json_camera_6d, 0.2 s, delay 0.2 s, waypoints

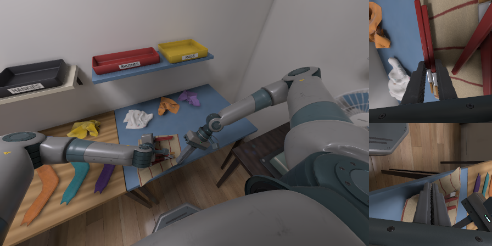R -26 187 620, -62 73 28, -71 -37 -59, 2. L -183 102 730, -8 -11 99, 9 99 12, 19. Base. Head -23 49. Camera 649, 0 -65 -76
{"right": {"position": [-0.026, 0.187, 0.620], "rotation": [0.330, 0.569, -0.754, -0.713, -0.373, -0.594], "gripper": 0.002}, "left": {"position": [-0.183, 0.102, 0.730], "rotation": [0.992, -0.099, 0.072, 0.090, 0.989, 0.116], "gripper": 0.019}, "base": [0.000, 0.000, 0.000], "head": [-0.395, 0.858]}

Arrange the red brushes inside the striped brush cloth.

{"right": {"position": [-0.026, 0.187, 0.620], "rotation": [0.331, 0.574, -0.749, -0.709, -0.373, -0.599], "gripper": 0.000}, "left": {"position": [-0.183, 0.102, 0.730], "rotation": [0.992, -0.101, 0.069, 0.093, 0.990, 0.108], "gripper": 0.012}, "base": [0.000, 0.000, 0.000], "head": [-0.395, 0.858]}
